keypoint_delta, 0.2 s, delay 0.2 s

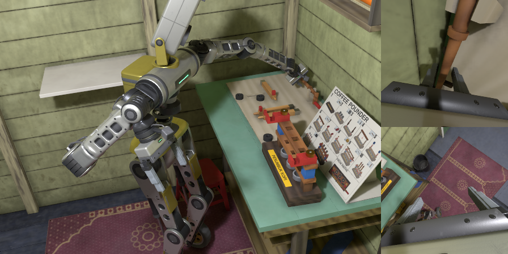R -106 740 858, 37 91 -20, -48 0 -88, 110. L 537 1095 1969, 52 73 45, -76 63 -15, 36. Base. Camera 1162, -4 57 82, 100 7 0

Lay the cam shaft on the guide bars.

R500500500500500500500500500 L500499501527479504473525493 B500500500
